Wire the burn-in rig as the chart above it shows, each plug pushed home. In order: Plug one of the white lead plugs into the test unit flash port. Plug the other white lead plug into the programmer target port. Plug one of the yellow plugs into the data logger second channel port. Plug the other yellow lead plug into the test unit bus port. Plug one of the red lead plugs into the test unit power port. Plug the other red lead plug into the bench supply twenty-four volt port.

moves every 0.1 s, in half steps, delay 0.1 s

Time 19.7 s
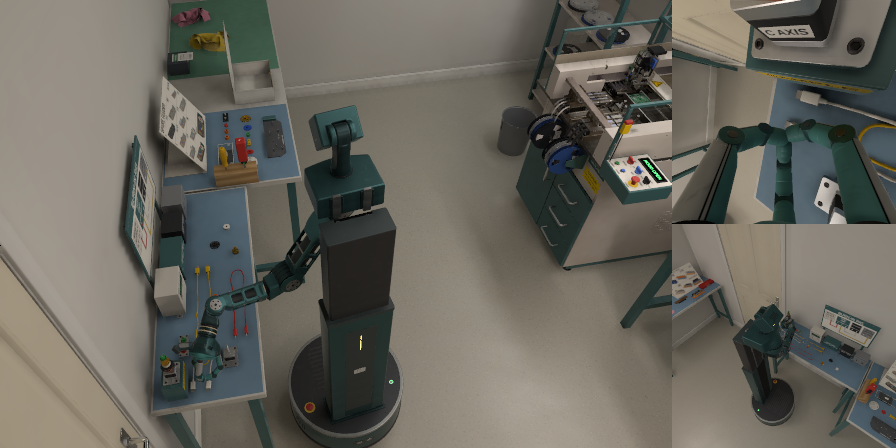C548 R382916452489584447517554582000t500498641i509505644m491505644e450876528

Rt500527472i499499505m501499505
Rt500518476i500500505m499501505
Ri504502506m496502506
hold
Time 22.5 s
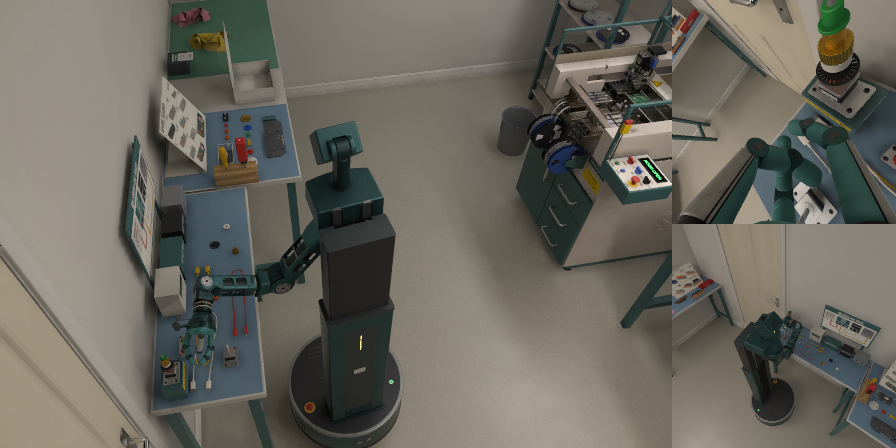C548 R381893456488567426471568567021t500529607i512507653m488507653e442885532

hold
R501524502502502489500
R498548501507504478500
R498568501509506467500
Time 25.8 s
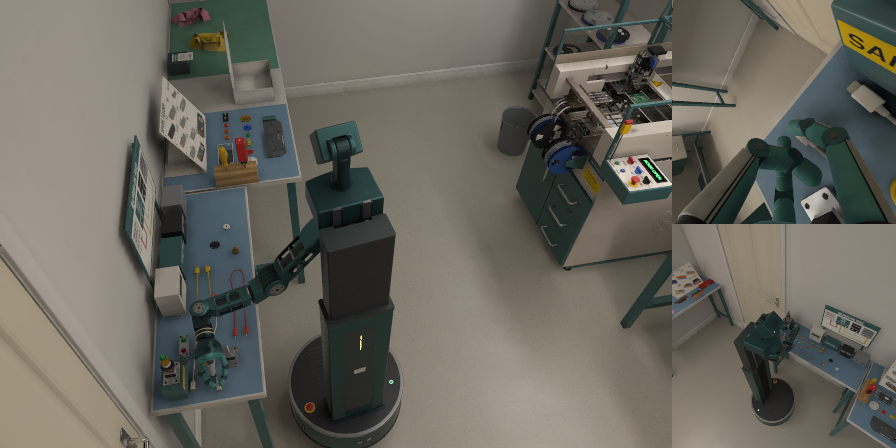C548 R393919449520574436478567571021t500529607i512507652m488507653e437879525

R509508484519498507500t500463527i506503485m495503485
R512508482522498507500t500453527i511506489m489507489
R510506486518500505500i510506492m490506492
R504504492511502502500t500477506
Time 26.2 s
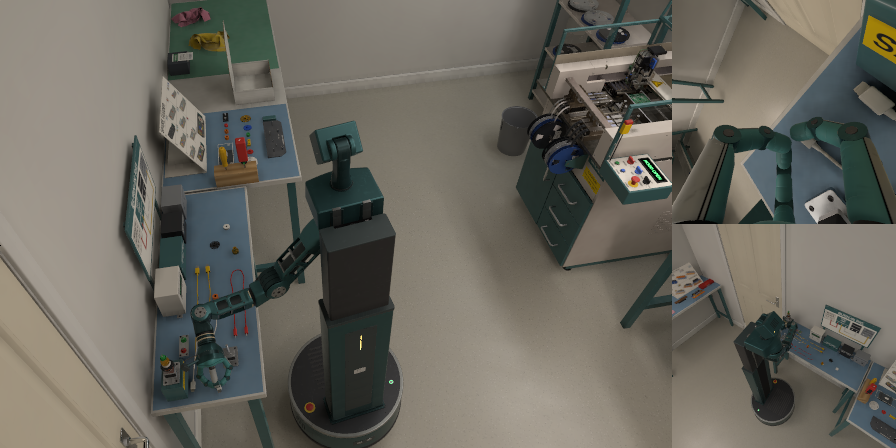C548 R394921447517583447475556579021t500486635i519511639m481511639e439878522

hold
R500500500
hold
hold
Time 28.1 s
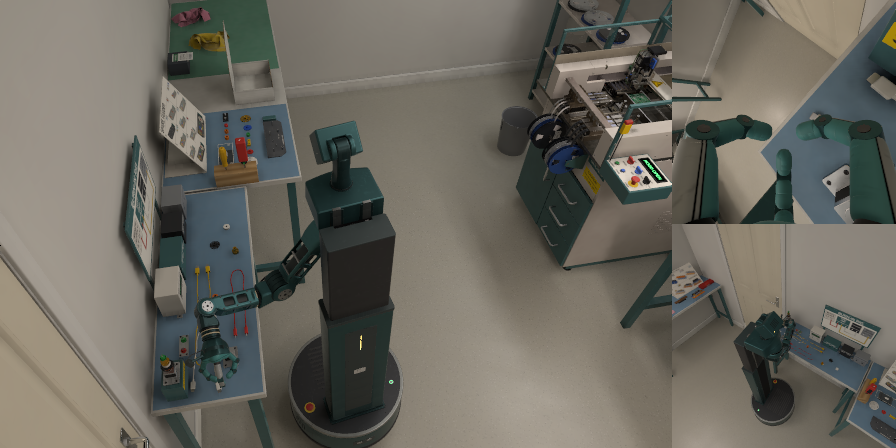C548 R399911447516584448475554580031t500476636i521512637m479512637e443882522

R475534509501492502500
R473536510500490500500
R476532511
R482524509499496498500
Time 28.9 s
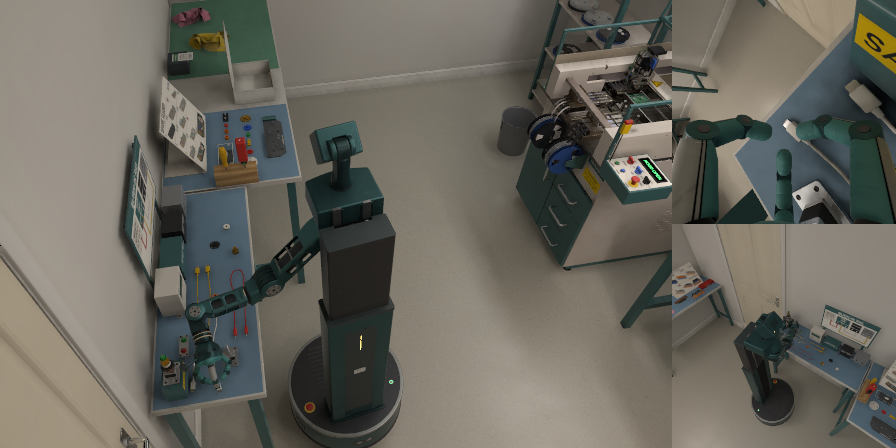C548 R392921450520584449469555578031t500476636i521512637m479512637e434874522

hold
hold
hold
R500518500502502499500
R500536500
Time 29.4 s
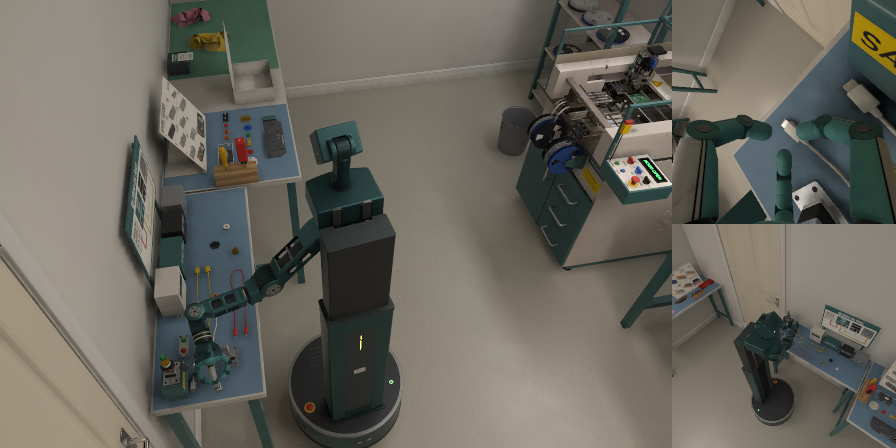C548 R392922450520584450470554578031t500476636i521512637m479512637e434874521

R503536501500502500500
R500524500
hold
hold
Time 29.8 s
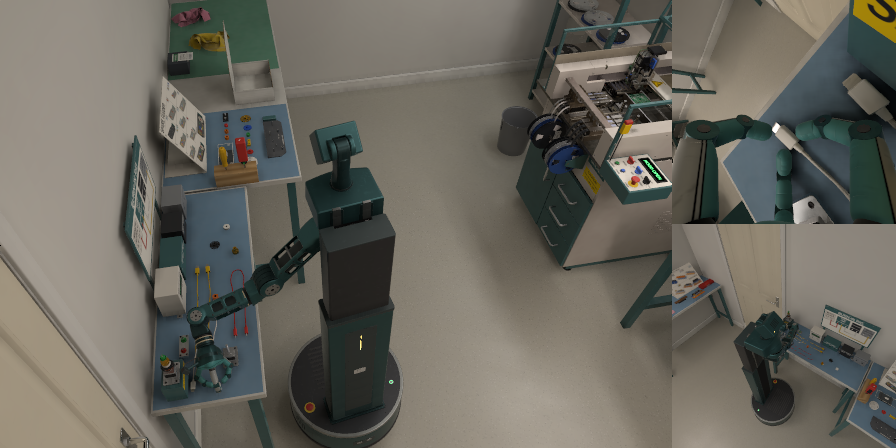C548 R392927450519584449470554578030t500476636i520512636m480512636e434873521

hold
Rt500506500i496498500m504498500
hold
Ri496498500m504498500
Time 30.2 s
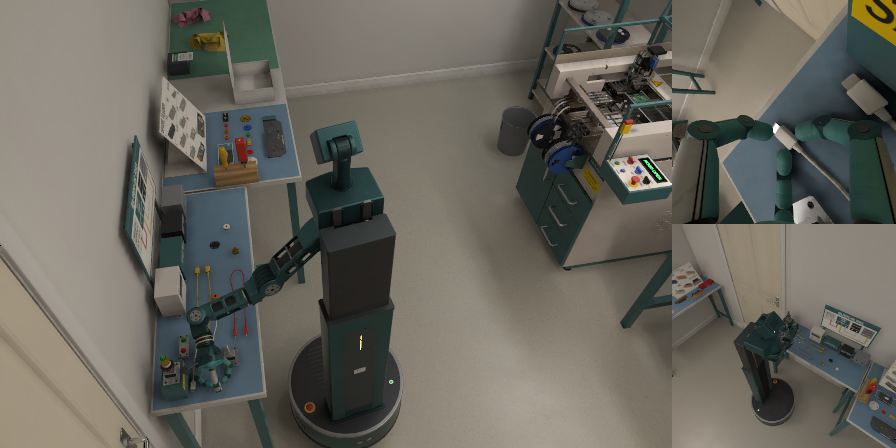C548 R392927450519584449470554579024t500481636i518510636m482510636e434873521

Rt500504500i496498500m504498500
Rt500503500i496498500m504498500
Rt500503500i496498500m504498500
Rt500504500i501500500m499500500
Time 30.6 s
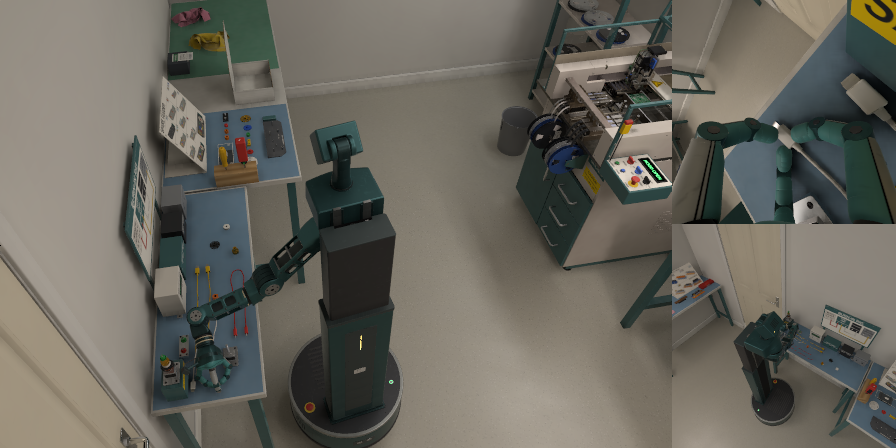C548 R392928451519584449470554579017t500485636i515509637m485509637e434873521

Rt500504500m500500499
Rt500504500i500500499m500500499
Rt500504500
Rt500504500
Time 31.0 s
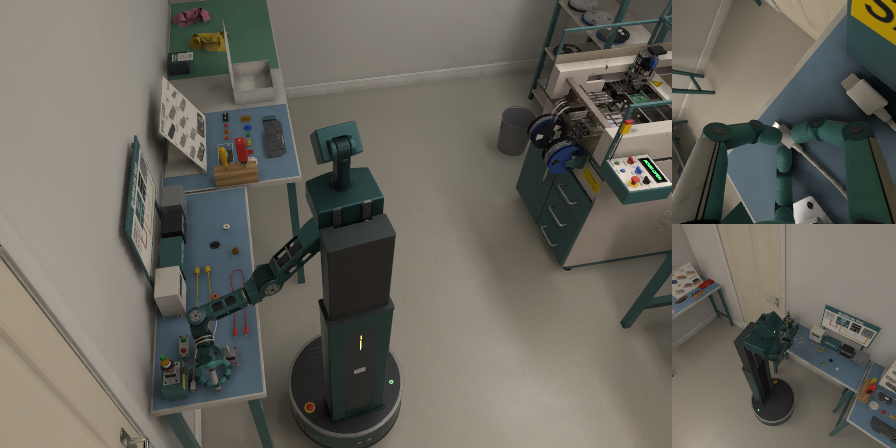C548 R392928450519584449470554579014t500489636i515509636m485509636e434873521

Rt500504500
Rt500504500
Rt500501498i496498498m503498498
Rt500508493i487492491m513492491
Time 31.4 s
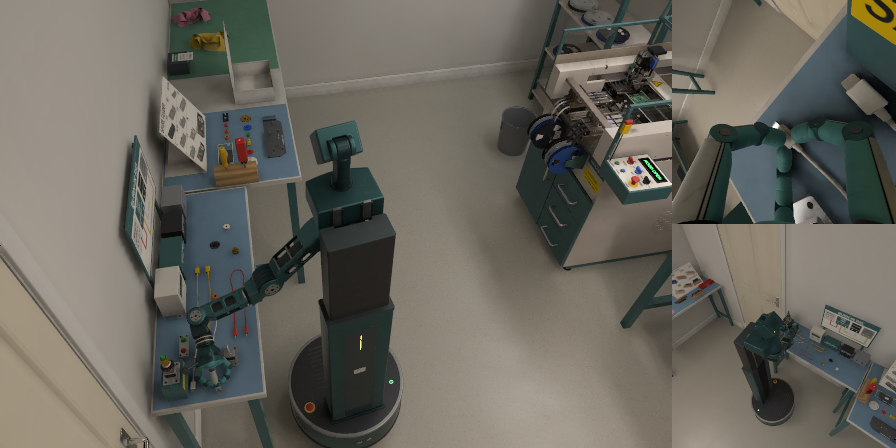C548 R392928450519584449470554579011t500494636i515509636m485509636e434873521

Rt500508493i486492490m514492490
Ri485492489m515492489
Ri485491488
Ri484491488m516491488
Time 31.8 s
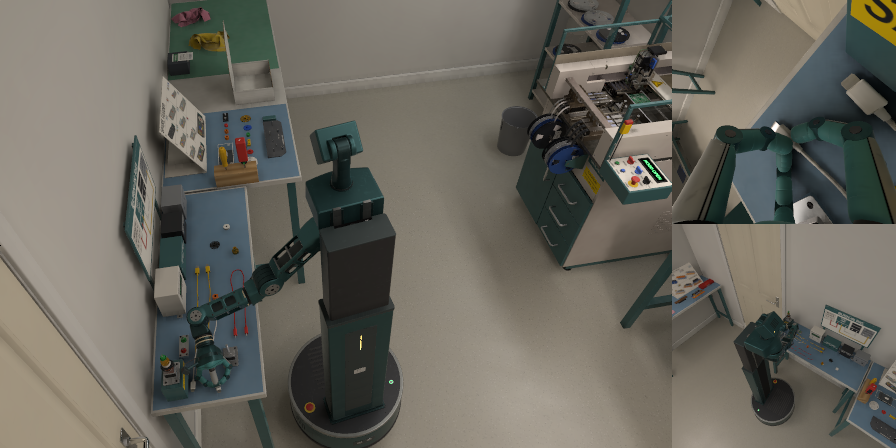C548 R392928450519584449470554579008t500502629i515509636m485509636e434873521

Ri484491487m516491487
Rt500501499i483490486m517490486
hold
Ri482490485m518490485
Rt500501499i481489485m519489485
Rt500502499i481489484m519489484
Ri480489483m520489483
Rt500502499i480488483m520488483
Ri479488482m521488482
Rt500501499i479488481
Ri478487481m522487481
Rt500501499i478487480m522487480
Rt500501499i477487479m523487479
Rt500501499
Rt500501499i476486478m524486478
Rt500501499i476486477m524486477
Rt500501499i475486476
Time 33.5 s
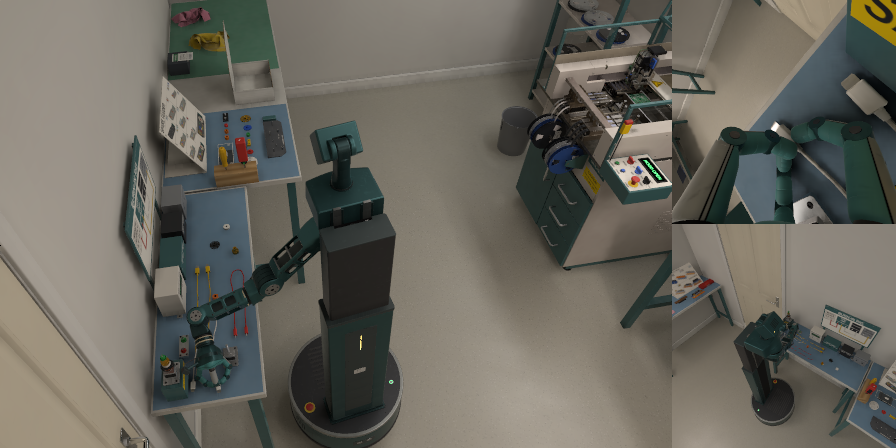C548 R392928450519584449470554579012t500507625i515509636m485509636e434873521

Rt500501499m525485476
Rt500501499i474485475m526485475
Rt500501499i474485474
Rm526485474
Rt500501499i473484473m527485473
Rt500502499i473484472m527484472
Ri472484471
Rm528484471
Ri471483470m528484470
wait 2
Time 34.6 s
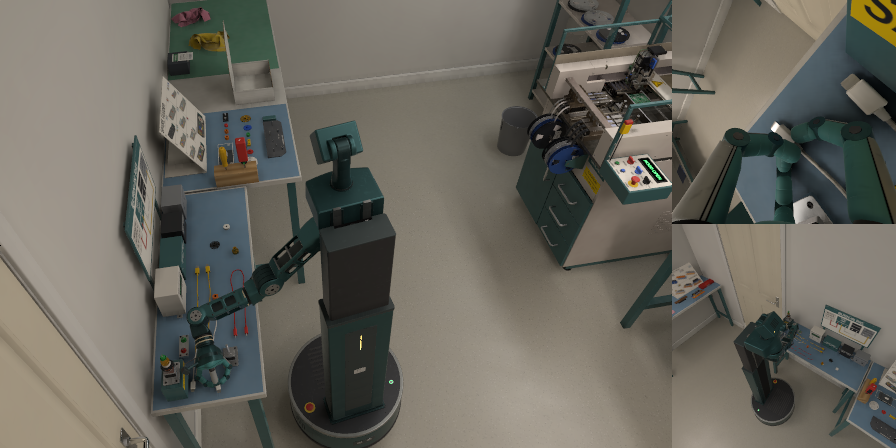C548 R392927450519584449470554579013t500510623i515509636m485509636e434873521

Rt500518485
hold
Rt500516486
hold
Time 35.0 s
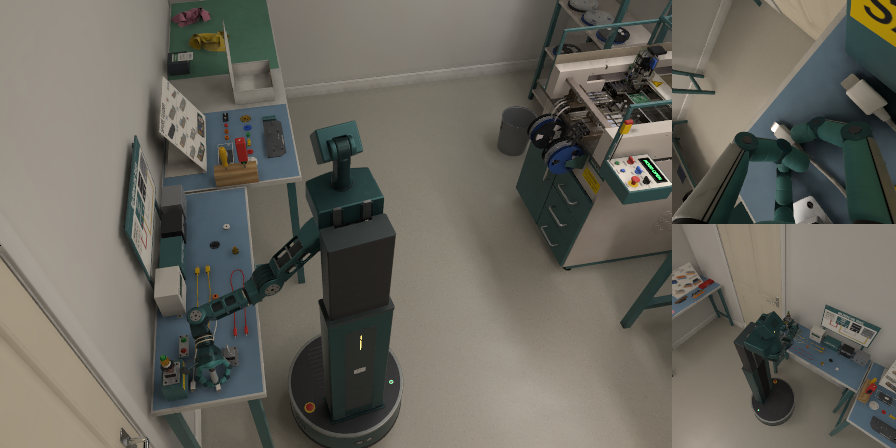C548 R392927450519584449470554579024t500525611i515509636m485509636e434873521

Rt500503497
hold
hold
hold
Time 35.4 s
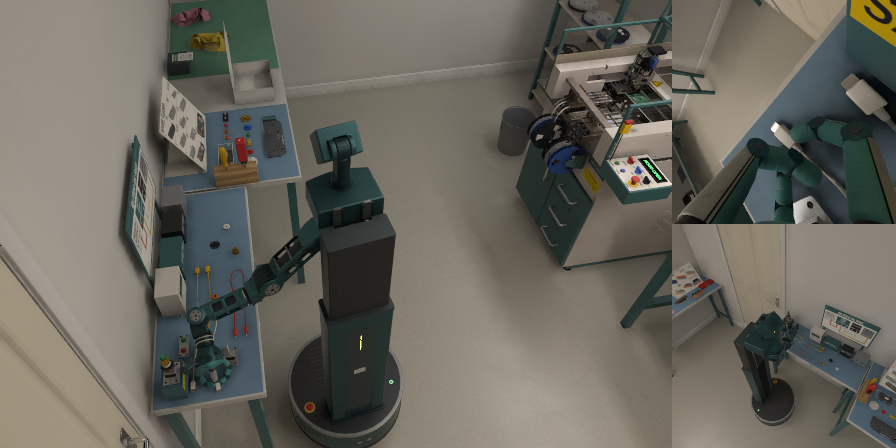C548 R392927450519584449470554579027t500530606i515509636m485509636e434873521

hold
R503486501
R501462502496502498500
R494432513482508495500
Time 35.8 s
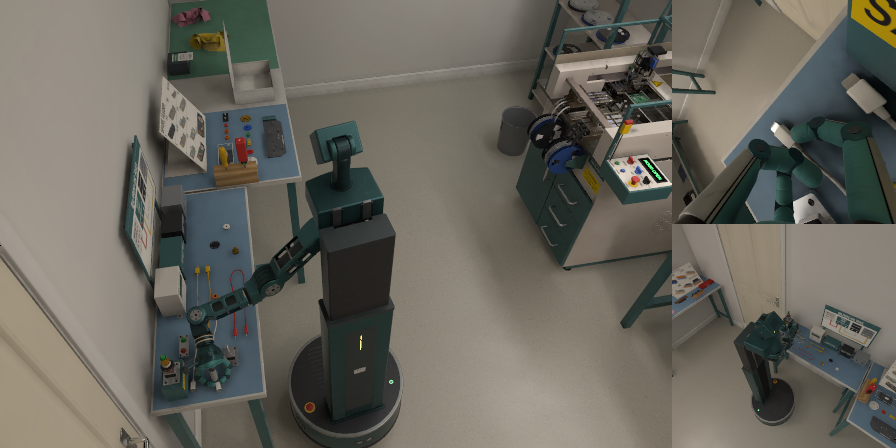C548 R392924450519584449471555578027t500530606i515509636m485509636e435875522

R489412527466516489500
R487400538455522482500
R486396543448526477500
R486390543446524473500
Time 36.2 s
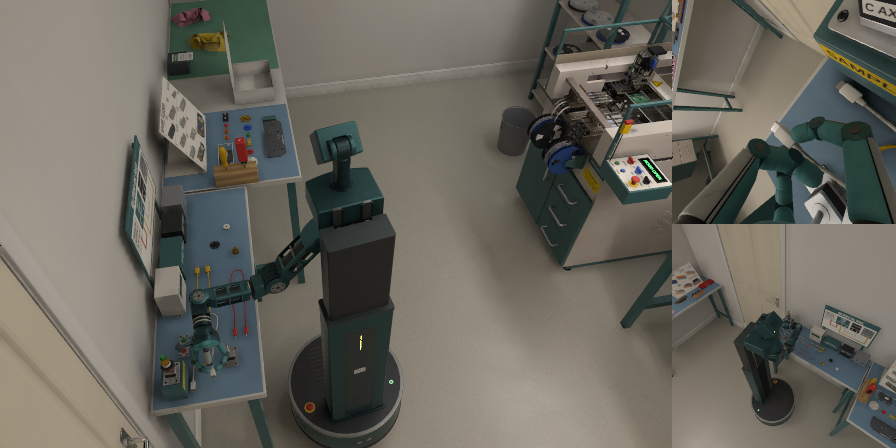C548 R389904457518563425489577562027t500530606i515509636m485509636e440883532

R491386540447518475500
R497382538452512482500
R502380535456506488500
R507378532461502495500
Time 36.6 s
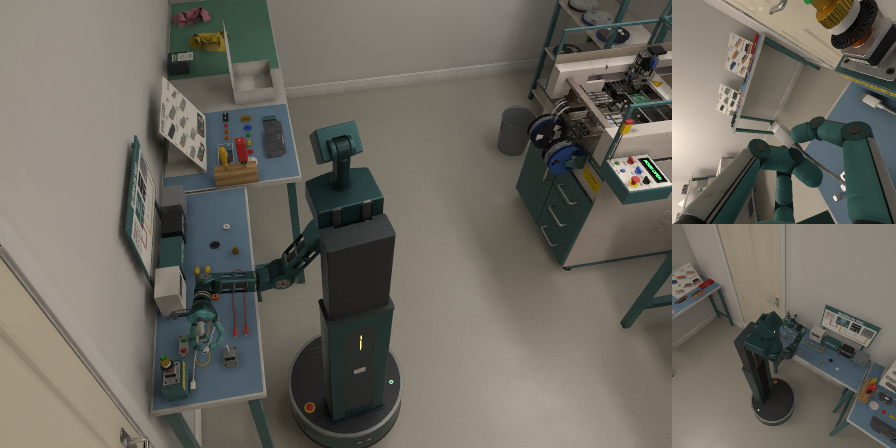C548 R388879464517532407505594533027t500530606i515509636m485509636e443887538

R510378529466500499500
R513378527469498501500
R513380527469496501500
R509378525468494499500
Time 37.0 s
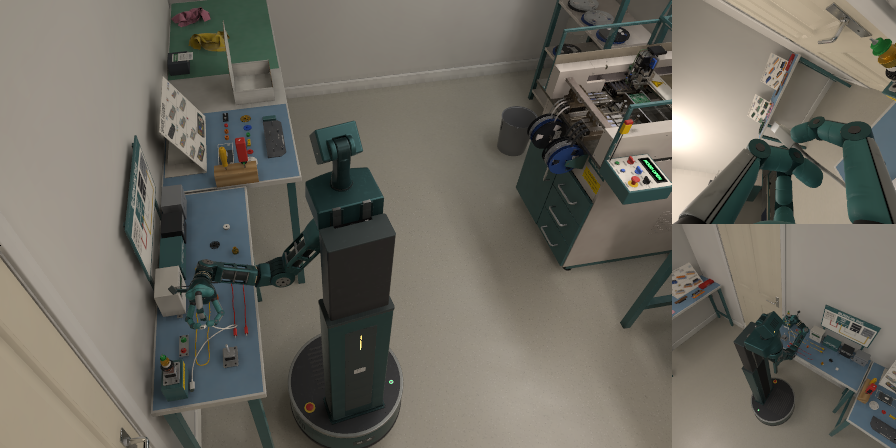C548 R391853470518510402505599511027t500530606i515509636m485509636e442887540

R506378520471494500500
R501380509472496502500
R494386494475502502500
R486394478479508502500
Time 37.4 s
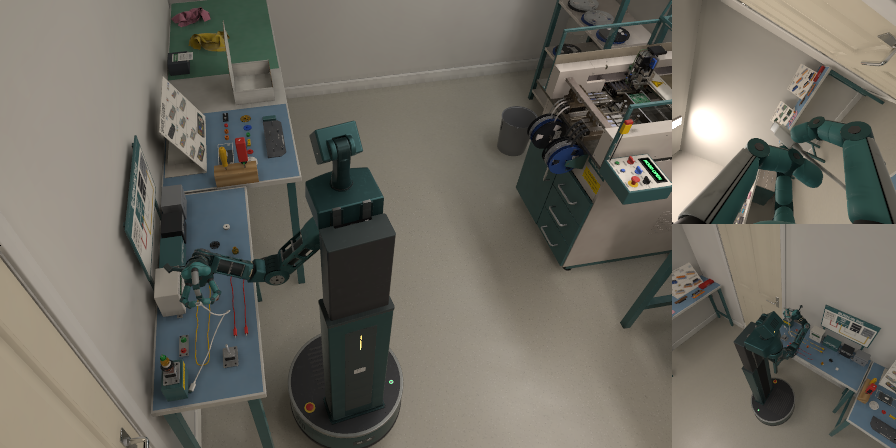C548 R391828472520491402504600492027t500530606i515509636m485509636e437882538

R480400466482514502500
R477404458484518501500
R473408456483520499500
R473410456483520499500
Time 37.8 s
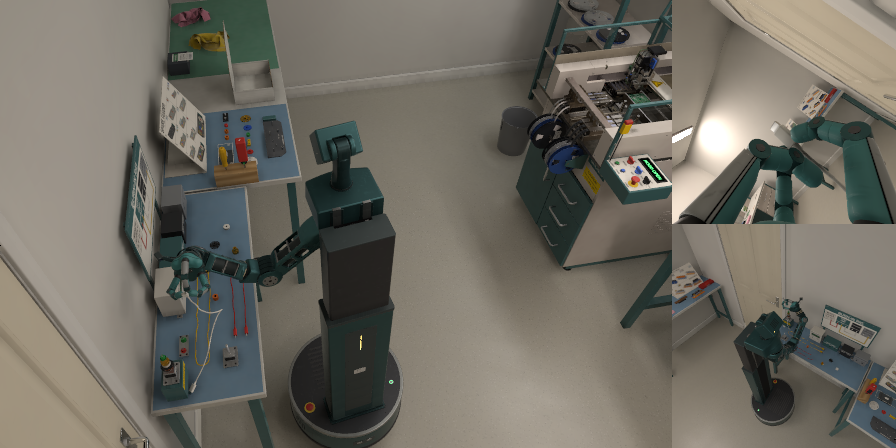C548 R386807464509480402502598480027t500530606i515509636m485509636e432875532

R477414458482520498500
R489420469480520499500
R501430483478518500500
R509440492477516501500
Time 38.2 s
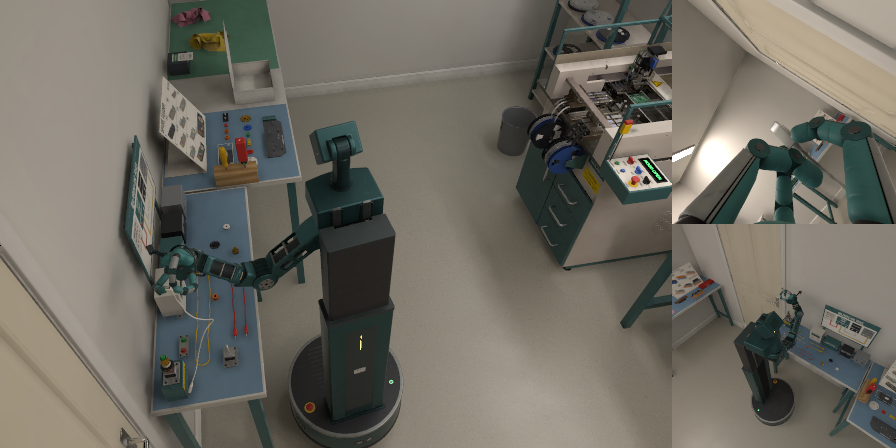C548 R382790457496466406499594466027t500530606i515509636m485509636e430870524

R514450496478512503500
R511470498487508502500
hold
R501498502497500499500
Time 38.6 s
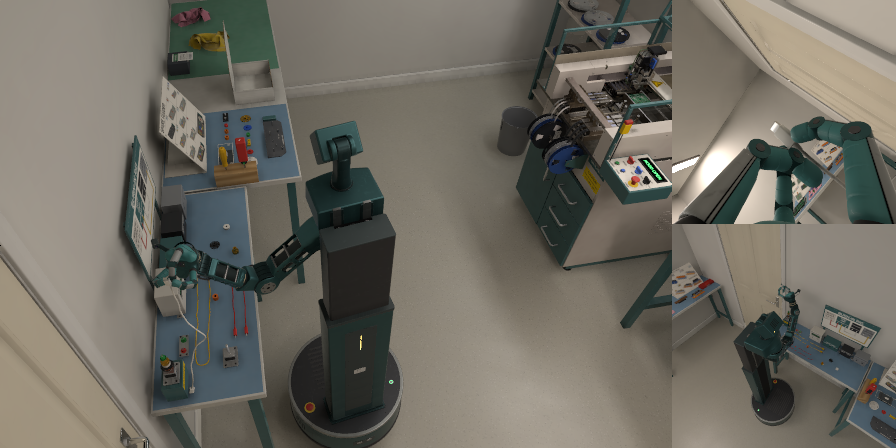C548 R384782457491457410496590458027t500530606i515509636m485509636e431870521

hold
hold
hold
R500494500e500492500
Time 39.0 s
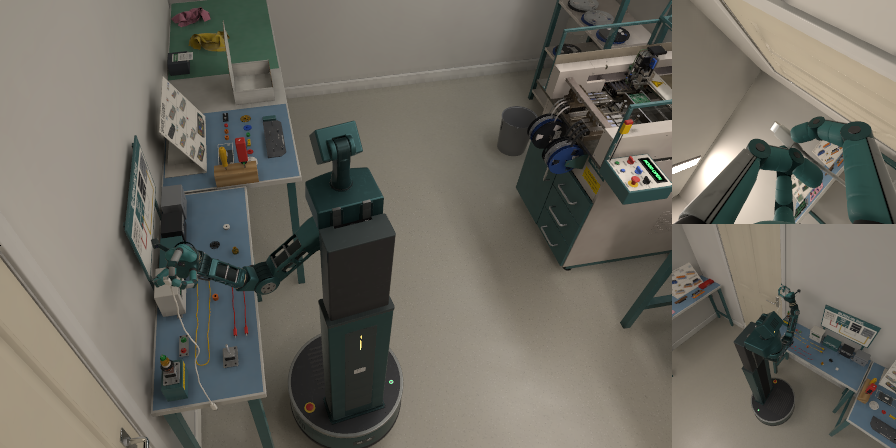C548 R384782457491456410496590457027t500530606i515509636m485509636e431870521

R500480500e500478500
R500462500e500462500
R501450502e497452499
R503448501e497450499
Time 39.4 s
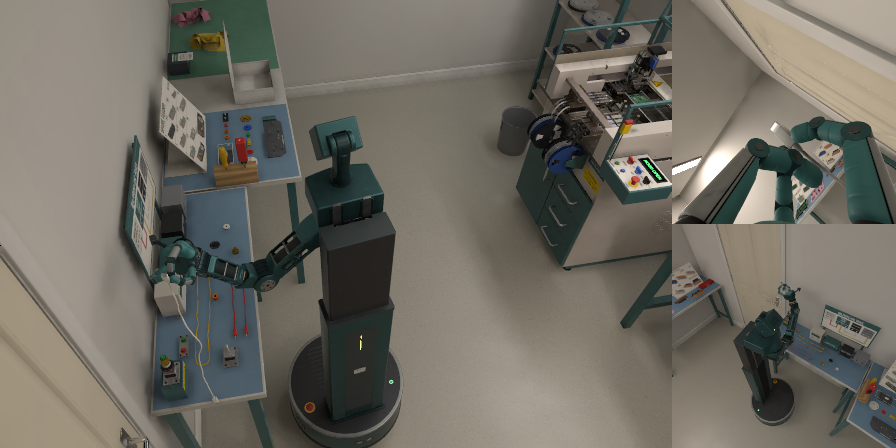C548 R384775457491456410496590457027t500530606i515509636m485509636e431863521

R500454500e500454500
R500464500e503462501
hold
hold
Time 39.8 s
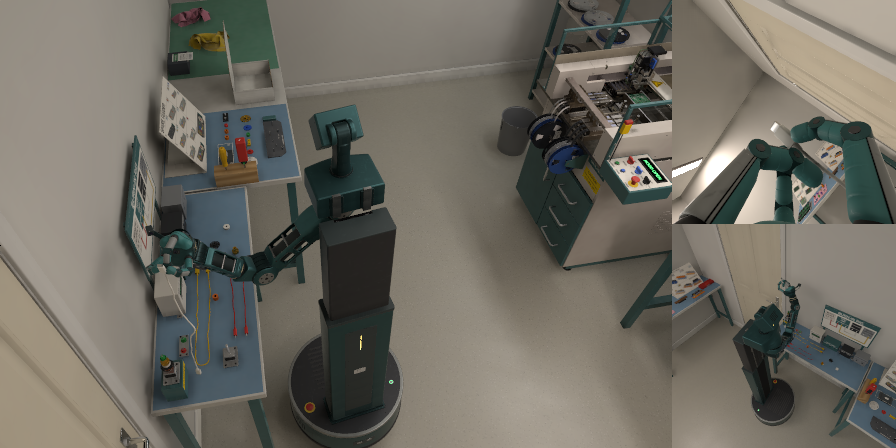C548 R384768457491456410496590457027t500530606i515509636m485509636e431855521

R500500500
hold
hold
hold
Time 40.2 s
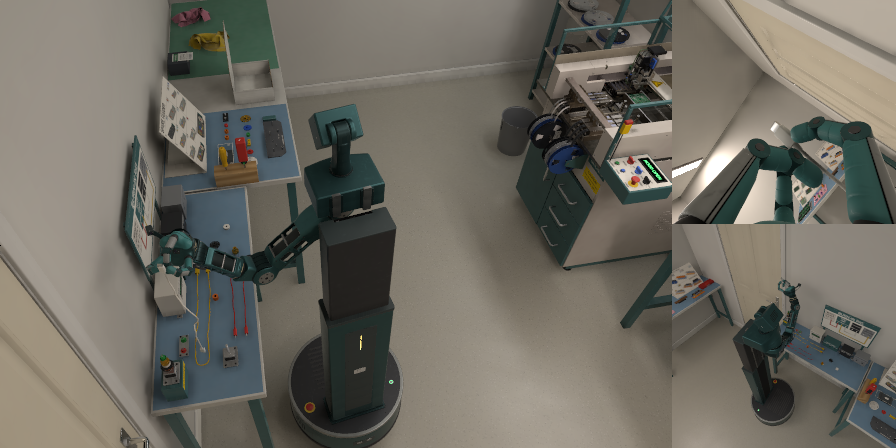C548 R384768457491456410496590457027t500530606i515509636m485509636e431856521

hold
hold
hold
hold
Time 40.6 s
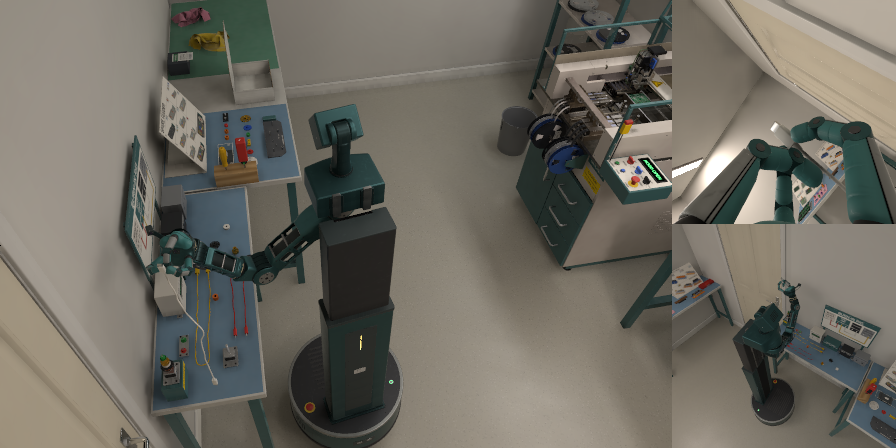C548 R384768457491456410496590457027t500530606i515509636m485509636e431856521

hold
hold
hold
hold
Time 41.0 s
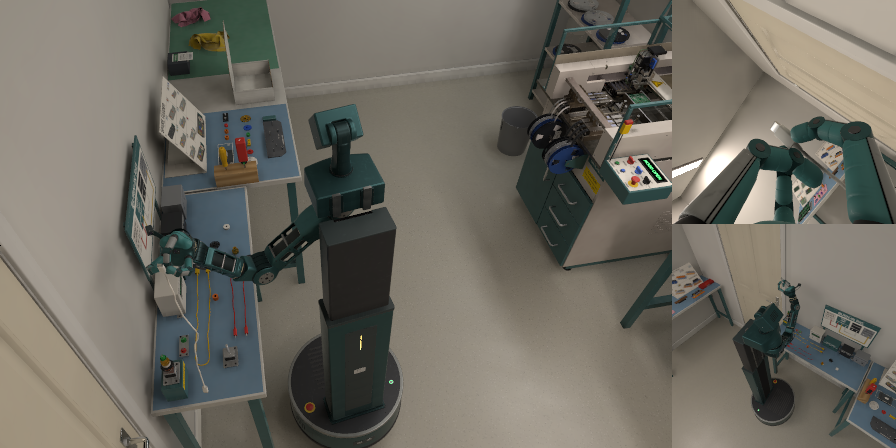C548 R384768457491456410496590457027t500530606i515509636m485509636e431856521

hold
hold
hold
hold
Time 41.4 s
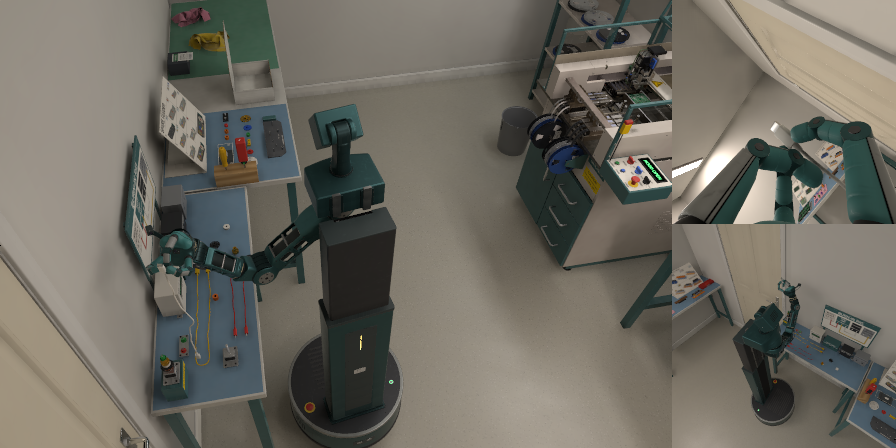C548 R384768457491456410496590457027t500530606i515509636m485509636e431856521

hold
hold
hold
hold
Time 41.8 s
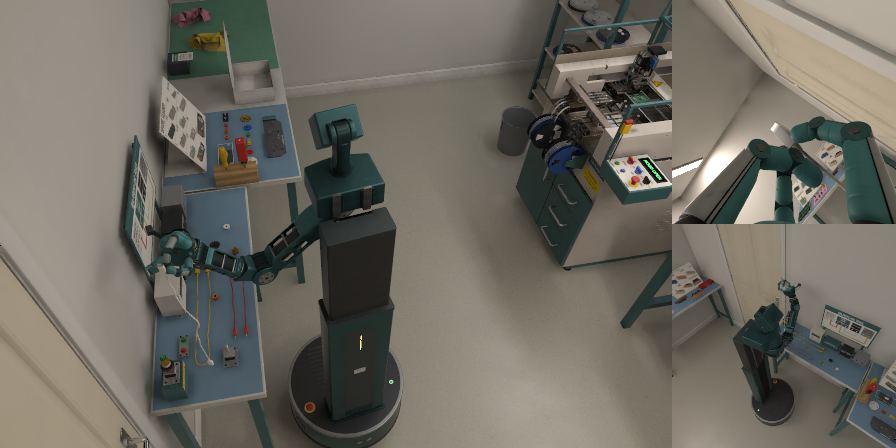C548 R384768457491456410496590457027t500530606i515509636m485509636e431856521

hold
hold
hold
hold
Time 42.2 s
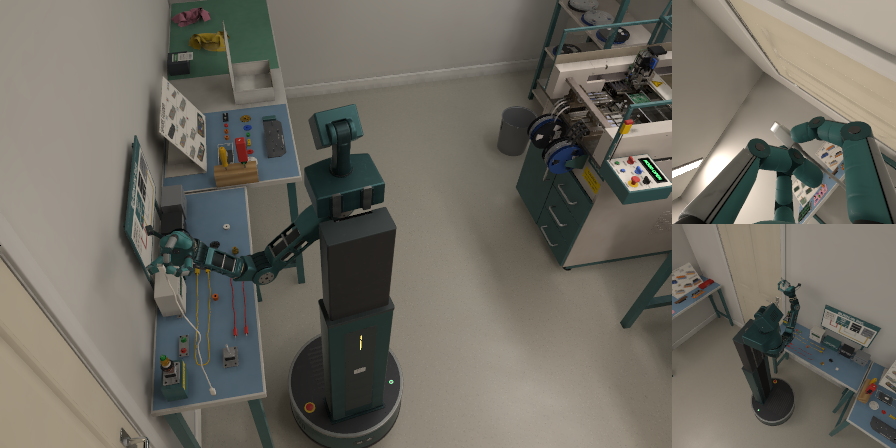C548 R384768457491456410496590457027t500530606i515509636m485509636e431856521

hold
hold
hold
hold
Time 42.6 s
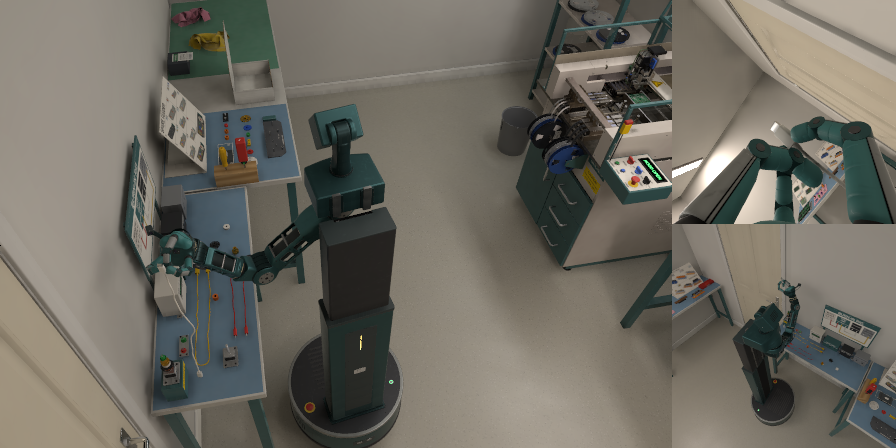C548 R384768457491456410496590457027t500530606i515509636m485509636e431856521

hold
hold
hold
hold
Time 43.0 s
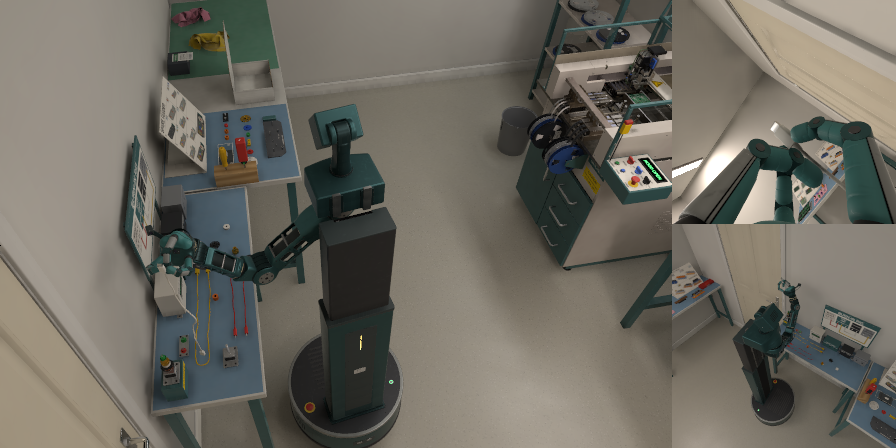C548 R384768457491456410496590457027t500530606i515509636m485509636e431856521

hold
hold
hold
hold
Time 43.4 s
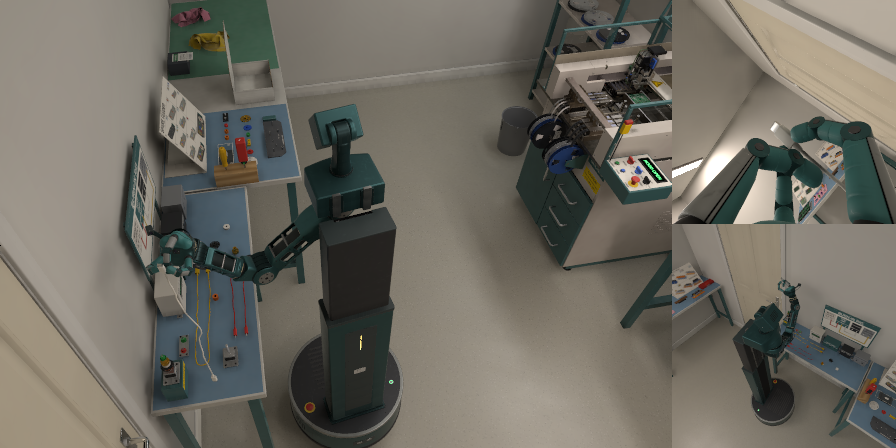C548 R384768457491456410496590457027t500530606i515509636m485509636e431856521

hold
hold
hold
hold
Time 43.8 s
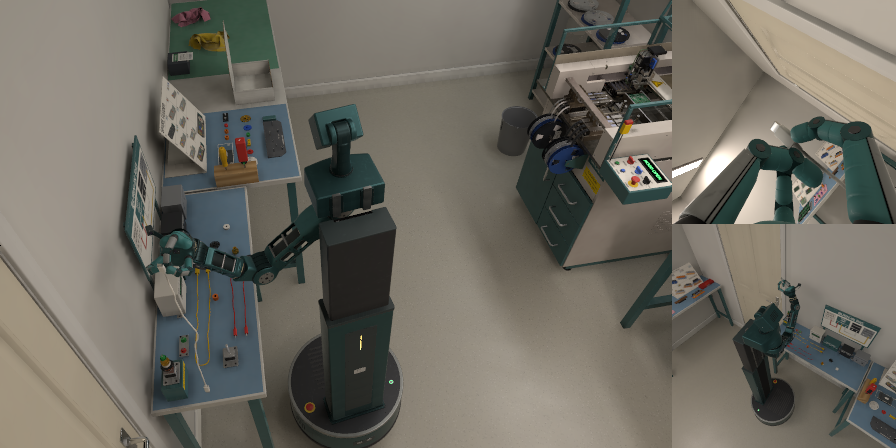C548 R384768457491456410496590457027t500530606i515509636m485509636e431856521

hold
hold
hold
hold
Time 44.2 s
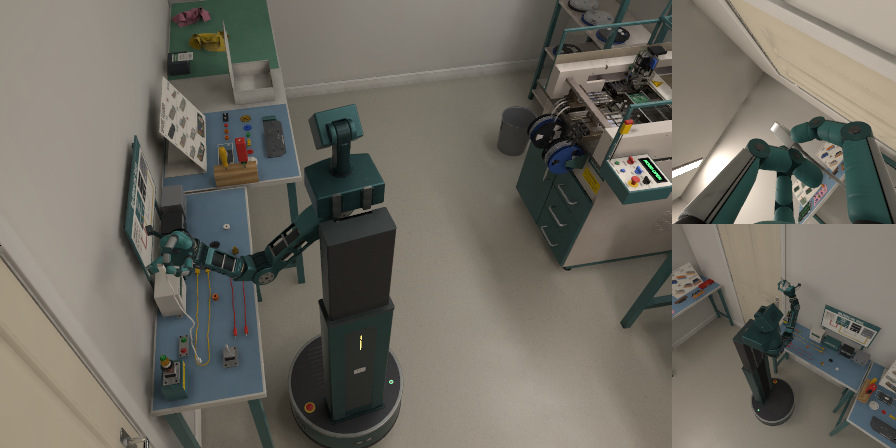C548 R384768457491456410496590457027t500530606i515509636m485509636e431856521

hold
hold
hold
hold
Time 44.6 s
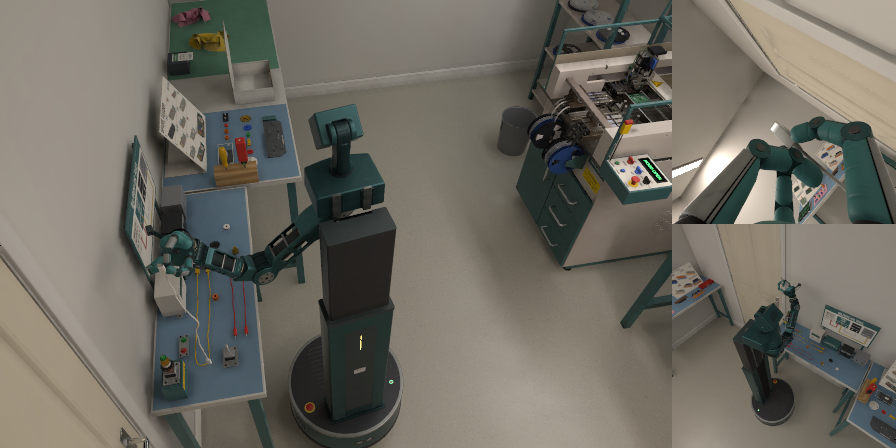C548 R384768457491456410496590457027t500530606i515509636m485509636e431856521

hold
hold
hold
hold
